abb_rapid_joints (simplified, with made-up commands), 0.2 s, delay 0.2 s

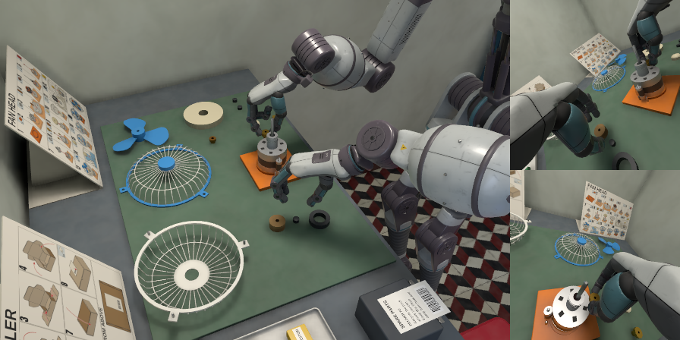R joints 17 16 -19 127 -9 -101 57, 551 -171 110, 6 13 -99, 81 -59 -3, 5, tips 19 39 152, 24 76 154, 9 54 87. L joints 77 54 -98 121 18 -42 64, 582 84 103, 17 -12 -98, -82 53 -21, 44, tips 21 -26 153, 34 -90 154, 9 -90 154. Torso joints 549. Base. Camera 943 701 844, -28 -68 -68, -92 40 -2
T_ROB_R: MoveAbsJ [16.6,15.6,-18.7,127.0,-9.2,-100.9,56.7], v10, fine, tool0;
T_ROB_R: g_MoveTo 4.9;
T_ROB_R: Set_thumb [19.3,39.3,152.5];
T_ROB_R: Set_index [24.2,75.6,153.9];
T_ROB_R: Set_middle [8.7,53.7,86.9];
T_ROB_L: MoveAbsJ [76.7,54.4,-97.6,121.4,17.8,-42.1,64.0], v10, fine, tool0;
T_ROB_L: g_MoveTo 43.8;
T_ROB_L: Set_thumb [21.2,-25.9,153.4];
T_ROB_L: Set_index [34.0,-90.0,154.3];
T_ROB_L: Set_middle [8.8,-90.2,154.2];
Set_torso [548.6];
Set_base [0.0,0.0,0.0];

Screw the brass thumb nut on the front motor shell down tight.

T_ROB_R: MoveAbsJ [16.1,18.6,-19.1,127.8,-5.0,-96.9,51.8], v60, fine, tool0;
T_ROB_R: g_MoveTo 7.2;
T_ROB_R: Set_thumb [20.4,37.6,152.6];
T_ROB_R: Set_index [23.9,78.3,154.3];
T_ROB_R: Set_middle [8.6,53.5,89.5];
T_ROB_L: MoveAbsJ [76.7,54.4,-97.6,121.4,17.7,-42.0,64.1], v10, fine, tool0;
T_ROB_L: g_MoveTo 43.7;
T_ROB_L: Set_thumb [21.1,-25.9,153.4];
T_ROB_L: Set_middle [8.8,-90.1,154.2];
